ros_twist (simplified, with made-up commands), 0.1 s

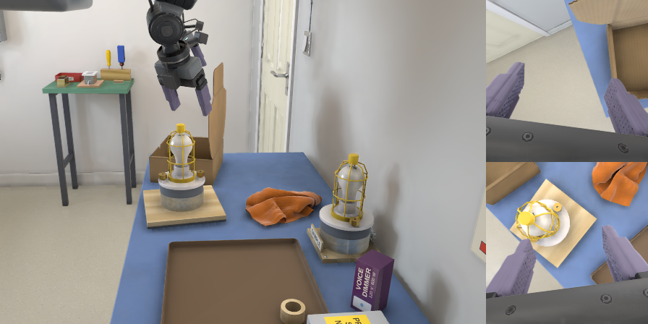R 317 -11 306, 23 36 -90, 84 -54 0, 78. L 325 523 309, 43 9 -90, -48 -83 -31, 94. Base. Camera 336 -1039 549, 10 93 -35, 100 -10 3

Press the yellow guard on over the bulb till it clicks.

right_twist: {linear: {x: 0.048, y: -0.132, z: 0.012}, angular: {x: 0.00, y: 0.00, z: 0.00}}
right_gripper: {position: 0.094}
left_twist: {linear: {x: 0.000, y: 0.000, z: 0.000}, angular: {x: 0.00, y: 0.00, z: 0.00}}
left_gripper: {position: 0.094}
cmd_vel: {linear: {x: 0.000, y: 0.000}, angular: {z: 0.00}}
